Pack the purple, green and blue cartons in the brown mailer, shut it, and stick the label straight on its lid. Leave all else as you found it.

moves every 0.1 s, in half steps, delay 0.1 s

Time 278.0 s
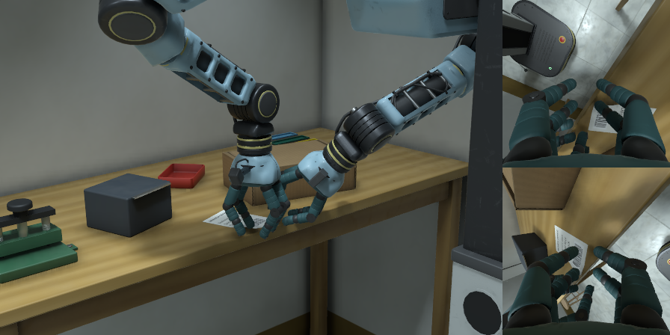C516 R512609560435572522569569477020t519482631i519518631m481518631r481482631e611539581 L499611544501600498408502540027t519522631i519479631m481479631r481521631e460510498

L510494510
L509494508
hold
L508496507
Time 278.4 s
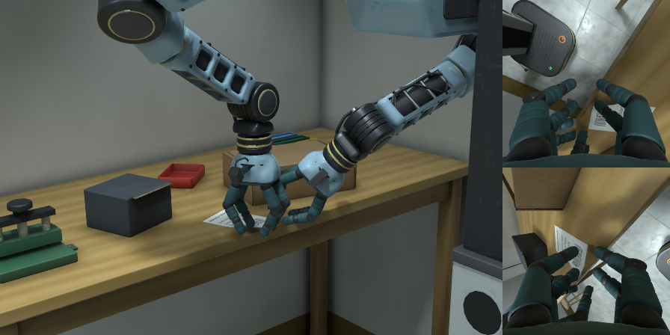C516 R512609561435572522569569477020t519482631i519518631m481518631r481482631e611539581 L499610544501600498409502540027t519522631i519479631m481479631r481520631e460510498

hold
hold
hold
Lr500494499
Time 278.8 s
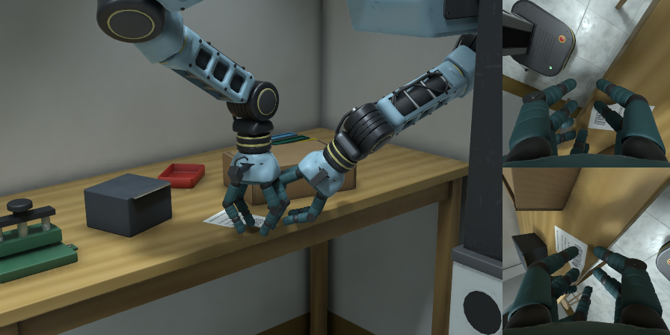C516 R512609561435572522569569477020t519482631i519518631m481518631r481482631e611539581 L499610544501600499409502541027t519522631i519479631m481479631r481520631e460510497

hold
Lr500495499
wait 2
L509498506
hold
L509496506r500496498
L508496507
L508496507
L508496507
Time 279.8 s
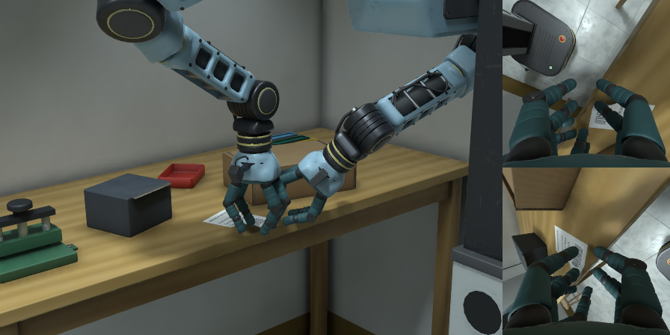C516 R512609561435572522569569477020t519482631i519518631m481518631r481482631e611539581 L499609544501600499409502541027t519522631i519479631m481479631r481521631e460510497

L508496507r500496499
L508496507r500496500
hold
L506496505
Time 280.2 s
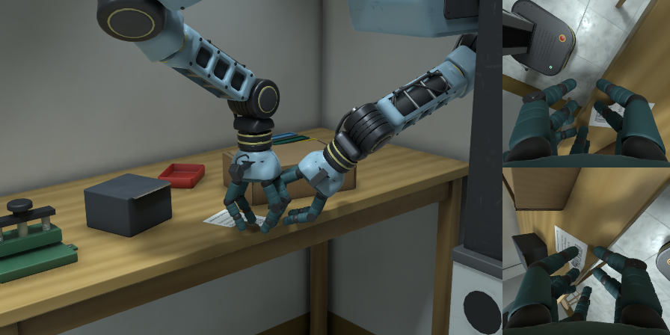C516 R512609561435572522569569477020t519482631i519518631m481518631r481482631e611539581 L500609545501600499409502541027t519522631i519479631m481479631r481520630e460510497

Lr500497500
hold
Lr500498500
hold
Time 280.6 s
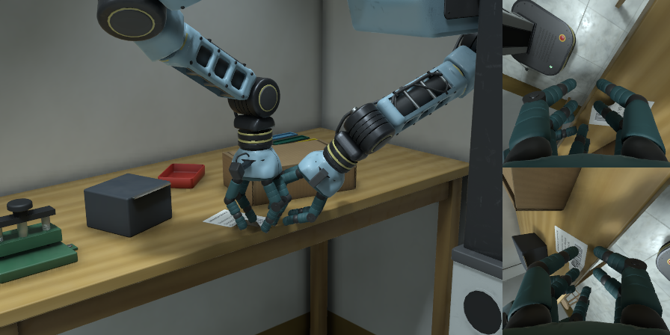C516 R512609561435572522568569477020t519482631i519518631m481518631r481482631e611539581 L500608545501600499409502541027t519522631i519479631m481479631r481519631e460509497

Lr500499500
hold
hold
L505498504
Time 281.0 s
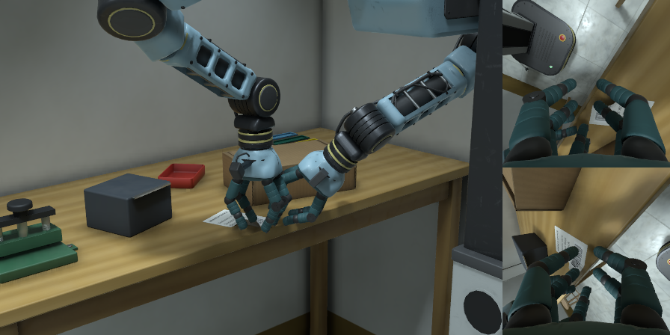C516 R512609561435572522568569477020t519482631i519518631m481518631r481482631e611539581 L500608545502600499409502541027t519522631i519479631m481479631r481520631e460509497

L506496505r500500501
Lr500500501
L506496505
L506498505r500501500
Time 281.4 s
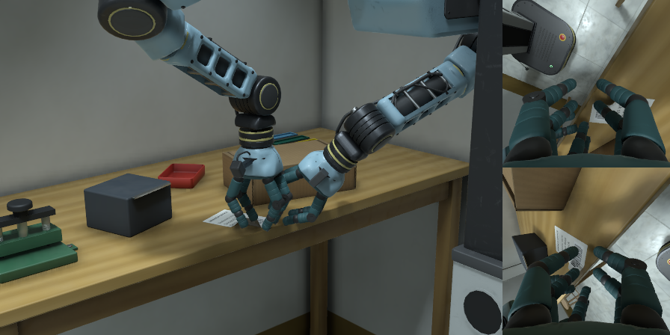C516 R512609561435572522568569477020t519482631i519518631m481518631r481482631e611539581 L500608546502600499409502542027t519522631i519479631m481479631r481520631e460509498

L506498505
L506498505
L504498505r500501500
L504498505
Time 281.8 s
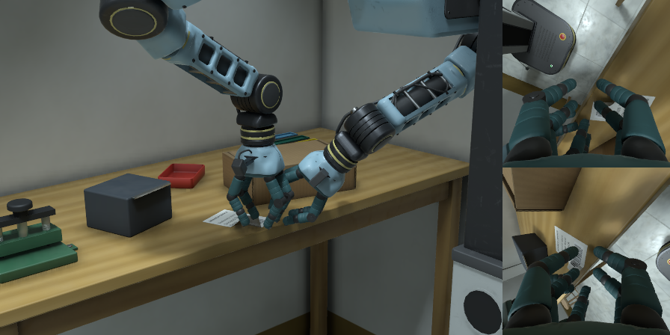C516 R512609561435572522568569477020t519482631i519518631m481518631r481482631e611539581 L501607547502600499409502542027t519522631i519479631m481479631r481520631e460509498

L504498505
L506498505r500502500
hold
L504500502
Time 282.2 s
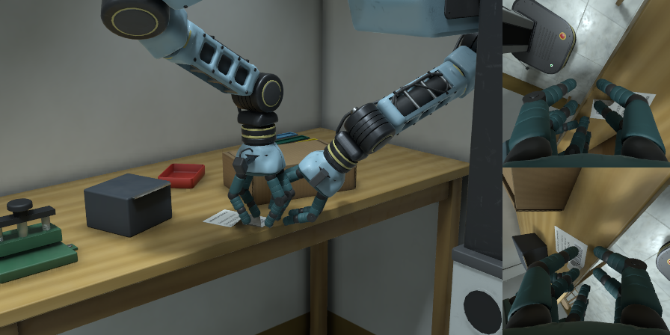C516 R513609561434572522568569477020t519482631i519518631m481518631r481482631e611539581 L502607548502600499409502542027t519522631i519479631m481479631r481520631e460509499

hold
hold
L502498499
hold
Lr500499500
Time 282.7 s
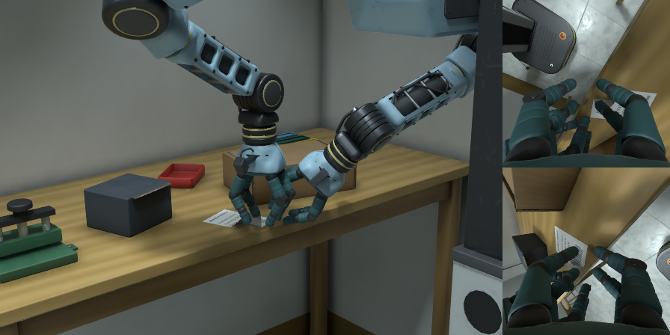C516 R513609561434572522568569477020t519482631i519518631m481518631r481482631e611539581 L502607548502600499409502542027t519522631i519479631m481479631r481522631e461509500

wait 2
L500500500
L498502501
L496504501e502496506
L494504502
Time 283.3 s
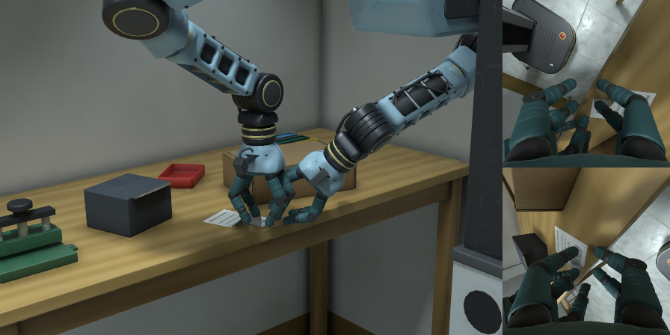C516 R513609561435572522568569477020t519482631i519518631m481518631r481482631e611539581 L502607548502600499409502542027t519522631i519479631m481479631r481521631e461509500

L492504503
L492504503
L494506502
L494506502
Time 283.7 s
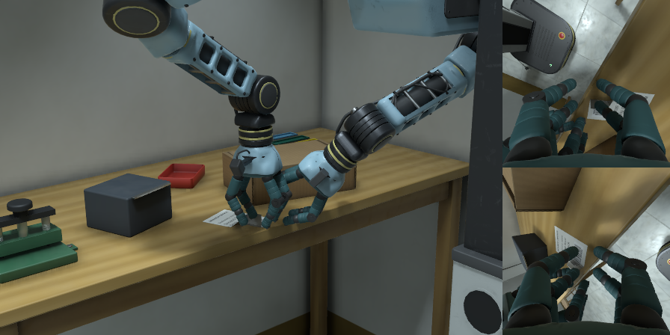C516 R513609561435572522568569477020t519482631i519518631m481518631r481482631e611539581 L500608549502600499409502542027t519522631i519479631m481479631r481521631e461509500

L494506502
L494506502
L494506502
L496506501
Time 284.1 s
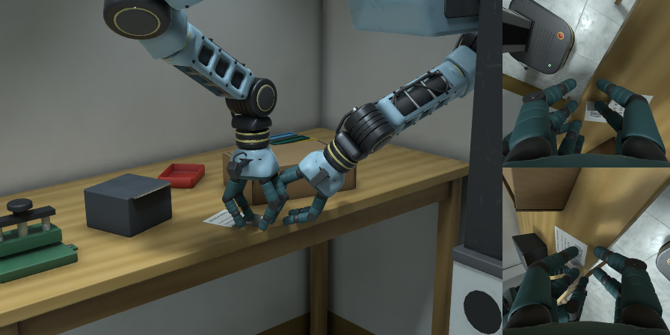C516 R512609561434572522568569477020t519482631i519518631m481518631r481482631e611539581 L499610549502600499409502542027t519522631i519479631m481479631r481521631e461509500

L497506500
L496504498
L498504497
L496502495
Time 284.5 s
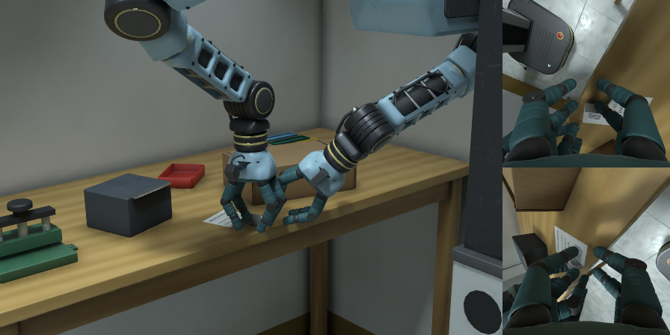C516 R513609561435572522568569477020t519482631i519518631m481518631r481482631e611539581 L498611550502600499409502542027t519522631i519479631m481479631r481521631e461510500

hold
L500500497
hold
hold
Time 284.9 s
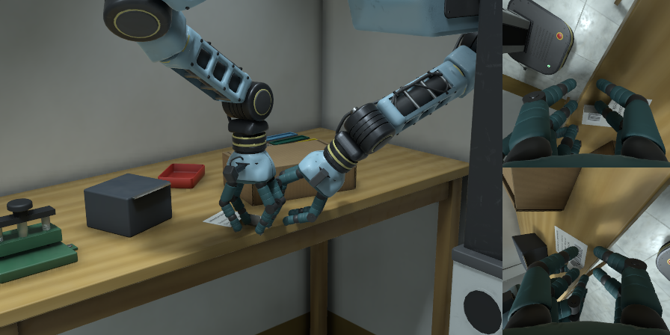C516 R512609561435572522568569477020t519482631i519518631m481518631r481482631e611539581 L497611549502600499409502542027t519522631i519479631m481479631r481521631e461510500

hold
R512496509501494502500
R524492519502488503500
R541488534501476504500
R552484543502468506500
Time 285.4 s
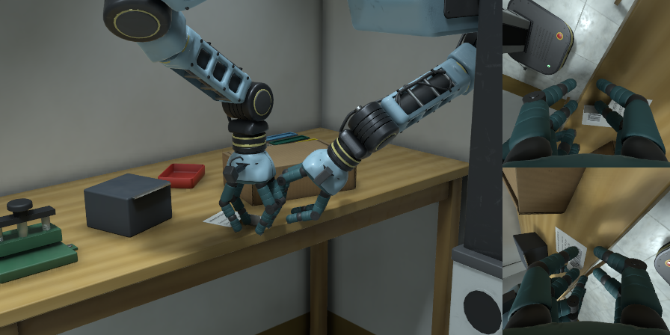C516 R515608563433571520569570480020t519482631i519518631m481518631r481482631e613538583 L497611549502600499409502542027t519522631i519479631m481479631r481521631e461510500

R553482548500462507500
R550480543500460507500 L502498499500498500500
R542480539499458508500 L504498499500490500500
R538478534499458508500 L504500499500482500500
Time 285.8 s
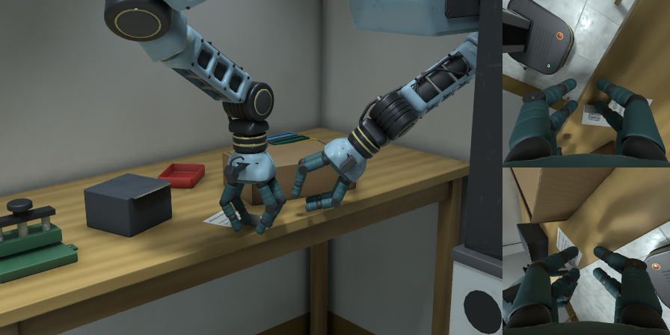C516 R523605570427569505569573496020t519482631i519518631m481518631r481482631e622529591 L498611549502600499409502541027t519522631i519479631m481479631r481521631e461510500

R534480532500460507500 L506500501500474500500
R532480529499464506500 L507500502500470500500
R524484522498470504500 L508498504500468500500
R518488517498478504500 L508500504500466500500
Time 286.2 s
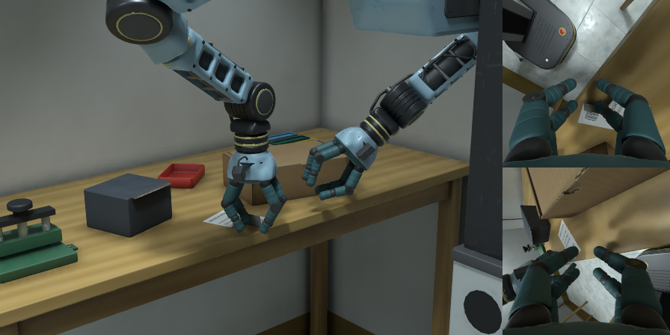C516 R529602575426565487564576511020t519482631i519518631m481518631r481482631e627519598 L498611550502600499404502527027t519522631i519479631m481479631r481521631e462511500

L508500504501464502500
L508500504501462502500
L508498504500460500500
L508498504500458500500
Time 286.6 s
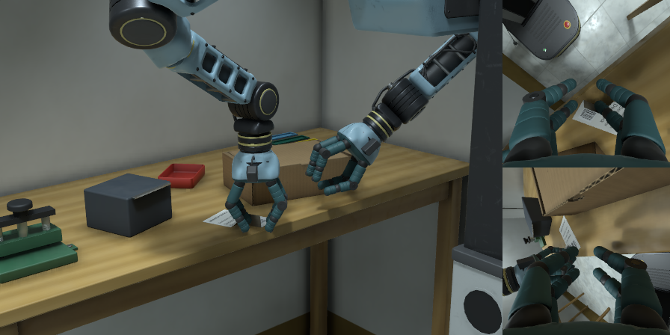C516 R531601577426564481562577516020t519482631i519518631m481518631r481482631e628515600 L500611551501600500400501505027t519522631i519479631m481479631r481521631e462513499

L508500507498458501500
L506500508498456501500e508506507
L506500508500456500500e506506508
L506498508501456502500
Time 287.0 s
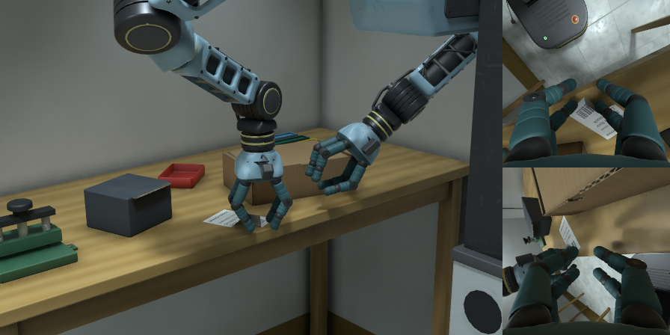C516 R531601577426564481562577516020t519482631i519518631m481518631r481482631e628515600 L501611552501600499402501479027t519522631i519479631m481479631r481521631e464515500

L506498508501458502500
L506500508500458500500
L503500508500458500500
L502500509500458500500
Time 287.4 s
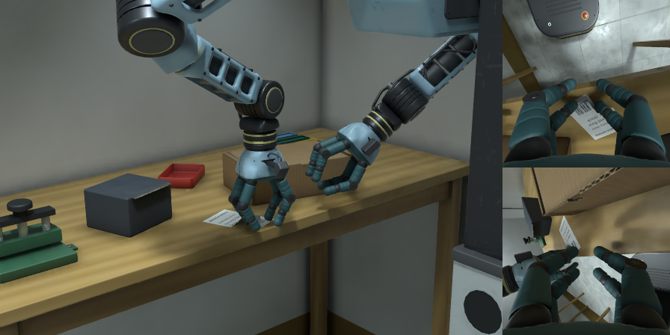C516 R531601577426564481562577515020t519482631i519518631m481518631r481482631e628515600 L502611554501600500411501455027t519522631i519479631m481479631r481521631e464516500

L502498509500458500500
L502500509500460500500
L500500507501462502500
L500500507501464502500
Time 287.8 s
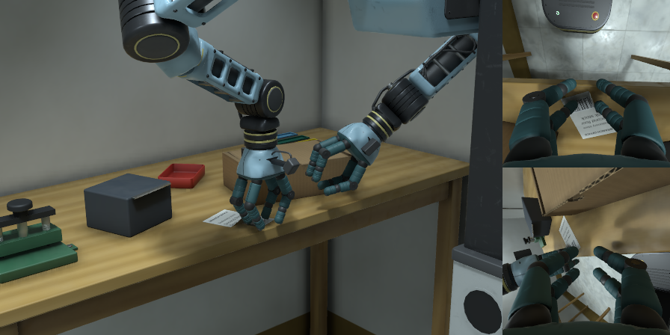C516 R531601577426564481562577515020t519482631i519518631m481518631r481482631e628515600 L502611556501600500425501434027t519522631i519479631m481479631r481521631e466518500

L499500506501466502500
L500498507500466500500
L499498506500470500500
L499498506500472500500
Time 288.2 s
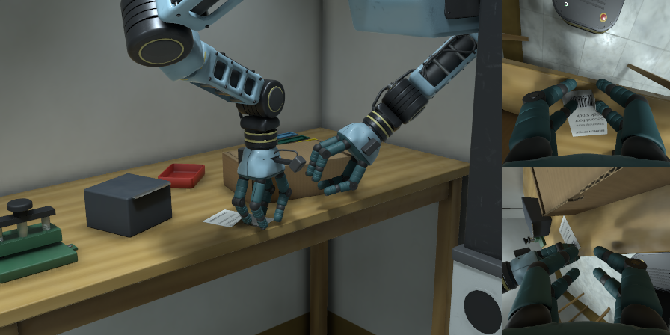C516 R531601577426564481562577515020t519482631i519518631m481518631r481482631e628515600 L502611557500600500440500420027t519522631i519479631m481479631r481521631e466519500

L500500503500482500500
hold
hold
hold
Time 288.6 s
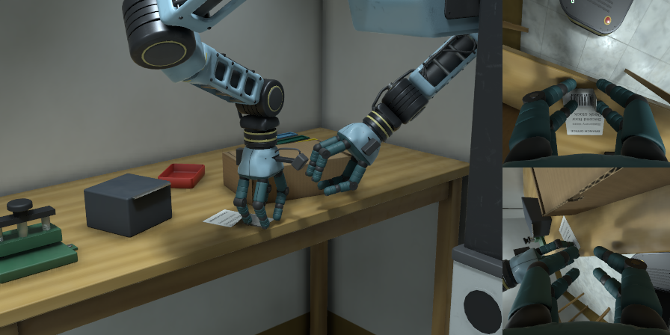C516 R531601577426564481562577515020t519482631i519518631m481518631r481482631e628515600 L502611558500600500449500414027t519522631i519479631m481479631r481521631e467520500

hold
hold
hold
R499500496
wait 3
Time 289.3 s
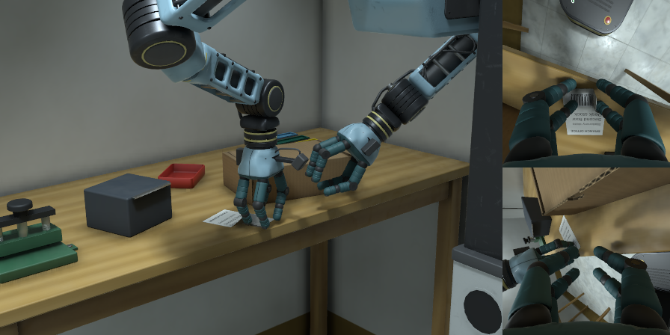C516 R530601577426564481562577515020t519482631i519518631m481518631r481482631e628515600 L502611558500600500449500414027t519522631i519479631m481479631r481521631e467520500

L499498496t500495500i500505500m500506500r500496500
L498498494
L497500492t500495500m500506499r500496500
L497500492t500495500i500505500m500506499r500496500
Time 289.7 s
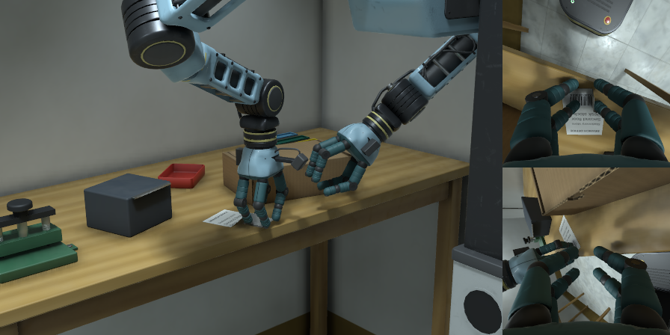C516 R530601577426564481562577515020t519482631i519518631m481518631r481482631e628515600 L502611558500600500449500414019t519517631i519482631m481484631r481518631e467520500

L496500491t500495500i500505500m500505500r500496500
L496500491t500495500i500505500m500504500r500496500
L497500492t500495500i500505500m500504500r500496500
L497500492t500495500i500505500m500505500r500496500
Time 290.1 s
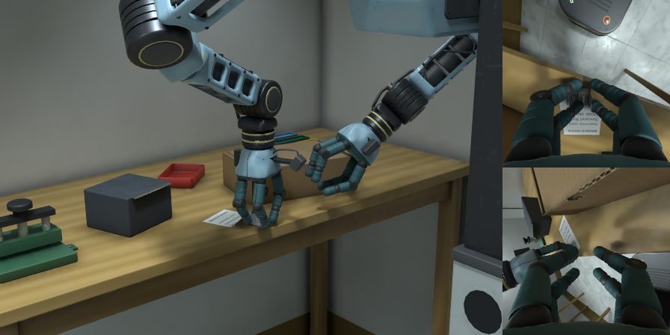C516 R530601577426564481562577515020t519482631i519518631m481518631r481482631e627515600 L501611557500600500449500414008t519511631i519488631m481489631r481514631e466520499

Lt500495500i500505500r500496500
Lt500495500i500505500m500505500r500496500
L500500497i500505500r500496500
Lr500495500
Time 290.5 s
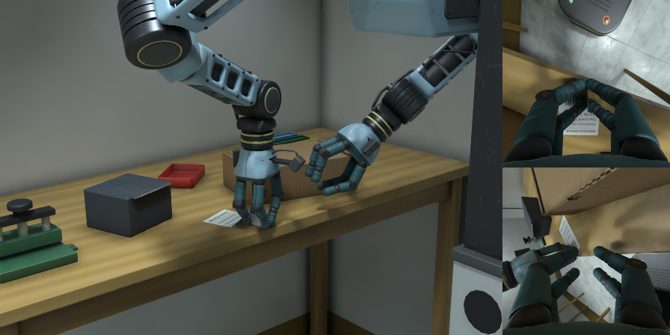C516 R530601577426564481562577515020t519482631i519518631m481518631r481482631e628515600 L500612556500600500449500414000t519506631i519492631m481494631r481509631e466520498

Lm500500499r500495500
L500500497t500496498i500505497m500505498r500497498
Lt500495498i500506497m500507497r500496498
Li500506497
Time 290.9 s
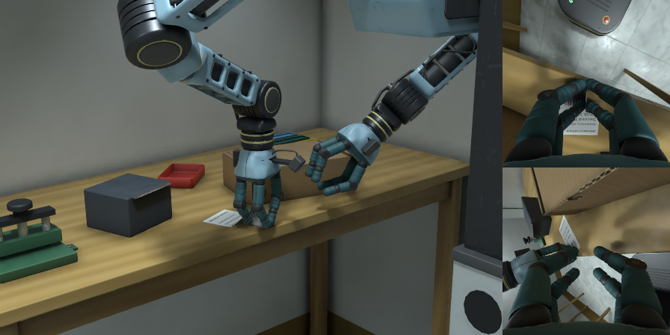C516 R530601577426564481562577515020t519482631i519518631m481518631r481482631e627515600 L500612556500600500449500414000t519506631i519493632m481494631r481508631e466520498

Lr500496498
hold
hold
Lt500497498
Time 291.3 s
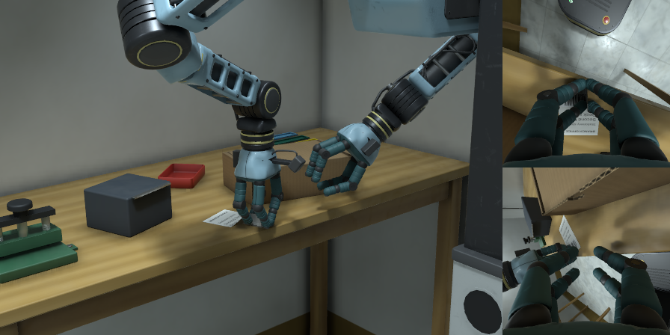C516 R530601577426564481562577515020t519482631i519518631m481518631r481482631e627515600 L500612556500600500449500414000t519505631i519493631m481495631r481508631e466520498

Li500505497
hold
hold
Li500505498
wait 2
Lm500502497r500491495
Lm500501498
Lm500501498
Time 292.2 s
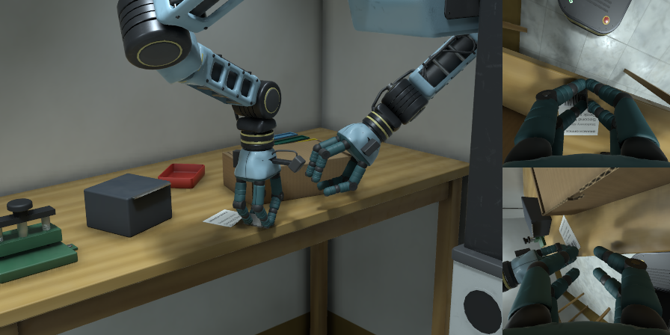C516 R530601577426564481562577515020t519482631i519518631m481518631r481482631e628515600 L500612556500600500449500414000t519505631i519493631m481494631r481508631e466520498

Li500506498m500505496
Lt500496499r500493497
hold
hold
hold
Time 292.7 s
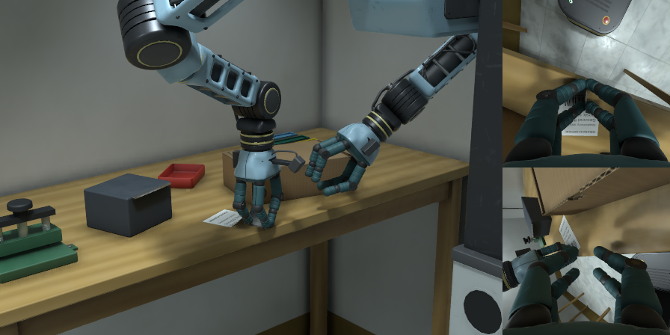C516 R530601577426564481562577515020t519482631i519518631m481518631r481482631e628515600 L500612556501600500449500414000t519505631i519493631m481493629r481506630e466520498

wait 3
L500496497
hold
hold
L500494500499500498500e499492506
L500494500496500495500
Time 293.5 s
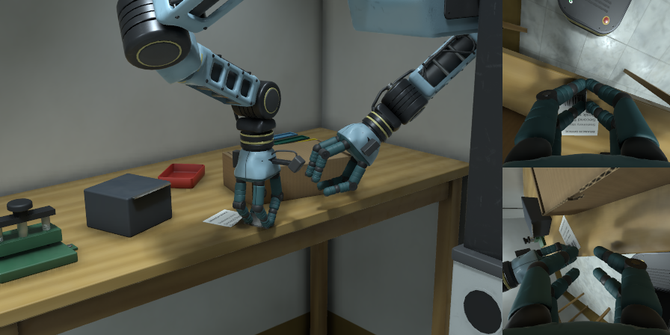C516 R530601577426564481562577515020t519482631i519518631m481518631r481482631e628515600 L500612556501600500449500414000t519505631i519493631m481493629r481506630e466520498

L500494500496500491500
L498494501494500489500
L497494500494500489500
L497494500496500491500
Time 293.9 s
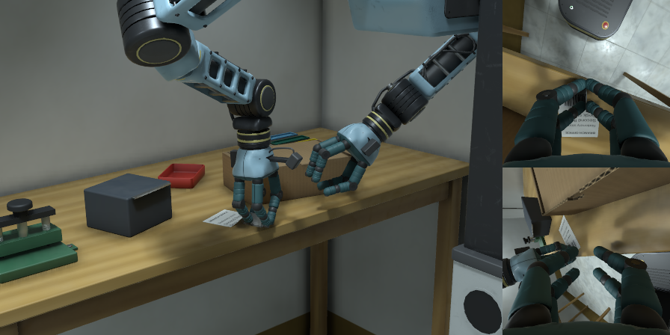C516 R530601577426564481562577515020t519482631i519518631m481518631r481482631e628515600 L500611556505600497449500414000t519505631i519493631m481493629r481506630e466519499

L497494500496500491500
L497494500494500492500
L497494500496500495500
hold
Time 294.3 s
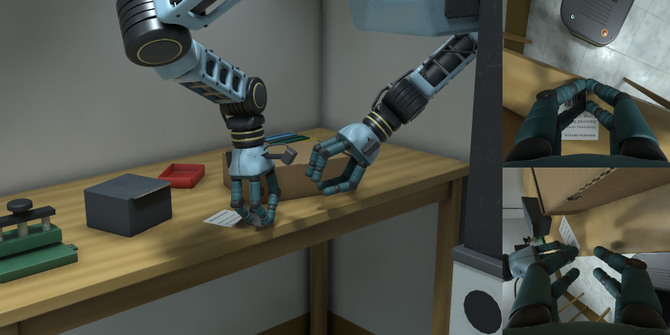C516 R530601577426564481562577515020t519482631i519518631m481518631r481482631e628515600 L500611556511599493449500414000t519505631i519493631m481493629r481506630e466519499

hold
hold
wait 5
L499496498499500498500
L500494500498500497500
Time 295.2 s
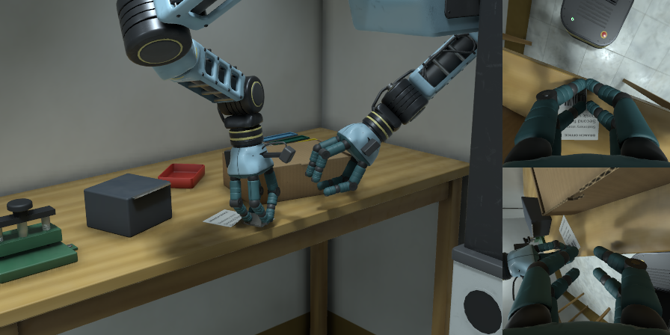C516 R530601577426564481562577515020t519482631i519518631m481518631r481482631e627515600 L500610556512599493449500414000t519505631i519493631m481493629r481506630e466519499

L500494500496500495500
L500494500
L499494498499500496500
L499494498499500496500
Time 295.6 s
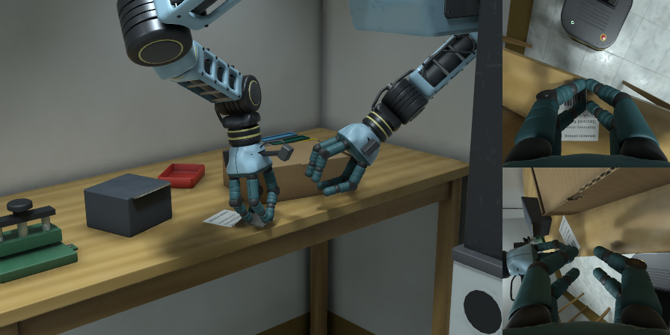C516 R530601577426564481562577515020t519482631i519518631m481518631r481482631e627515600 L500610556515598491449500414000t519505631i519493631m481493629r481506630e466519499

hold
hold
hold
hold
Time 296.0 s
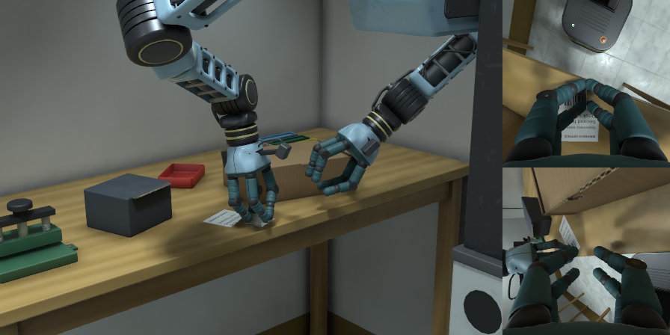C516 R530601577426564481562577515020t519482631i519518631m481518631r481482631e628515600 L500610556517598490449500414000t519505631i519493631m481493629r481507630e466519499

hold
hold
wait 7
L502500499502500506500t500498499i500503499m500503499r500496498
L503500498506500511500t500501500i500501500m500501500r500501500
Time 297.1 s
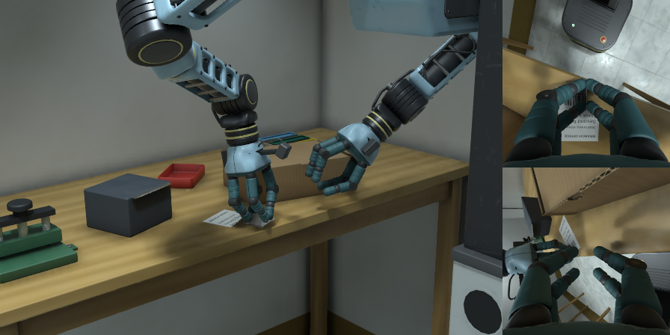C516 R530601577426564481562577515020t519482631i519518631m481518631r481482631e628515600 L500610556517598490449500414000t519505631i519493631m481493629r481506630e466519499

L505502496508500514500t500502500i500498500m500498500r500502500
L505504496509500516500t500504500i500496500m500496500r500505500
L505506496509500516500t500509500i500493500m500491501r500508501
L505504496508500514500m500493502r500510501
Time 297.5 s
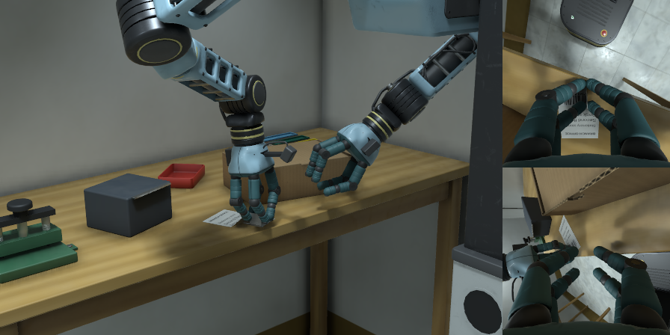C516 R530601577426564481562577515020t519482631i519518631m481518631r481482631e627515600 L500610556510599494449500414001t519507631i519491632m481492629r481508630e466519499

L506504498508500511500m500497502r500510501
L504504499507500510500m500499501r500508501
L504504499
hold
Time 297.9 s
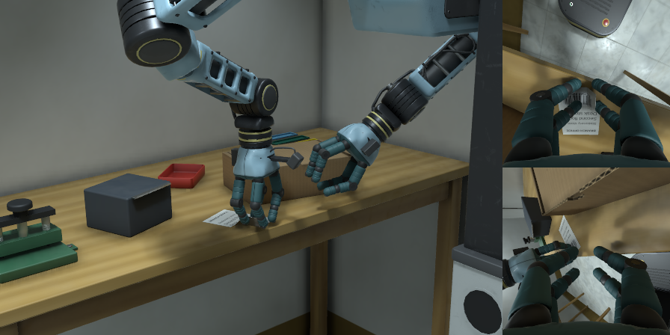C516 R530601577426564481562577515020t519482631i519518631m481518631r481482631e627515600 L500611557502600499449500414014t519515631i519485632m481486631r481519631e466519499

L502500499i500500499r500501500
L500500500r500498500
Lm500499500r500497500
L498500501r500496500
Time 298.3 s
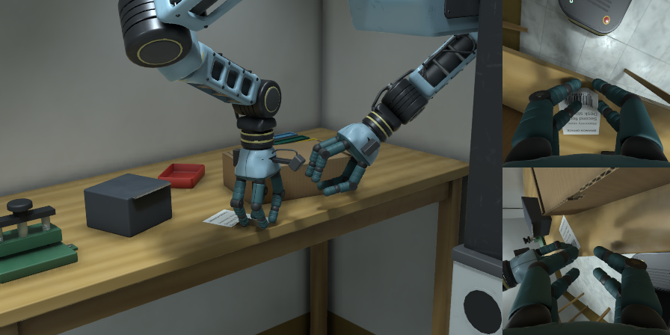C516 R530601577426564481562577515020t519482631i519518631m481518631r481482631e627515600 L500611557500600500449500414014t519515631i519485631m481486631r481522631e466519499

Lr500496499
L497500500r500496499
Lr500496499
Lr500496500
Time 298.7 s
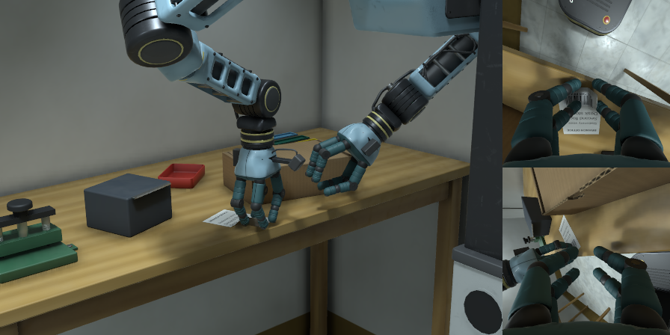C516 R531601577426564481562577516020t519482631i519518631m481518631r481482631e627515600 L500611557500600500449500414014t519515631i519485631m481485631r481519631e466519499

hold
R499498498
hold
hold
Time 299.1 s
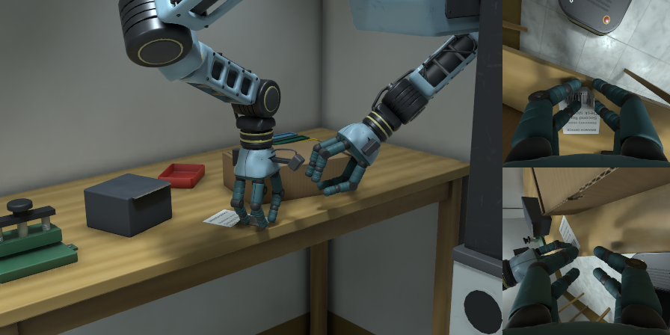C516 R530601577426564481562577516020t519482631i519518631m481518631r481482631e627515600 L500611557500600500449500414014t519515631i519485631m481485631r481516631e466519499

hold
L500500500
L498500501r500501500
hold
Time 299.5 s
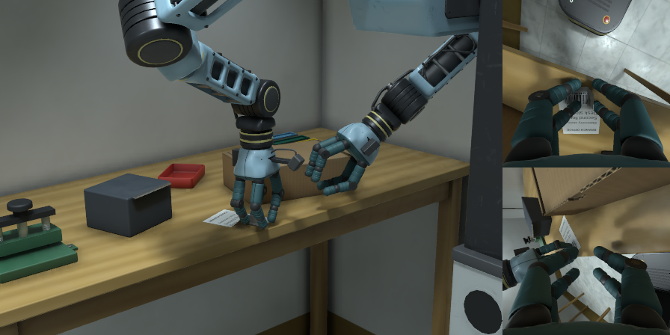C516 R530601577426564481562577515020t519482631i519518631m481518631r481482631e627515600 L500611557500600500449500414014t519515631i519485631m481485631r481515631e466519499

L497502502r500502501
Lr500500501
L497500500r500499500
L499500498
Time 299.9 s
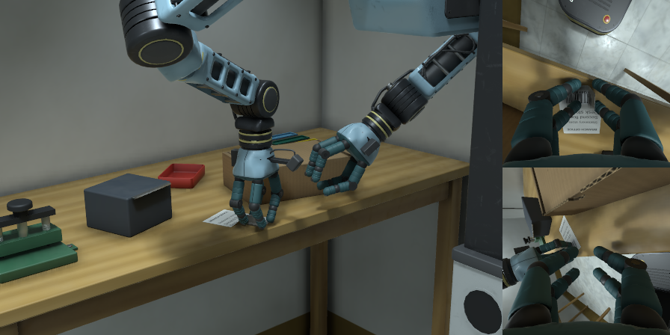C516 R530601577426564481562577515020t519482631i519518631m481518631r481482631e627515600 L499612558500600500449500414014t519515631i519485631m481485631r481517631e466519499

hold
L500500500
hold
hold
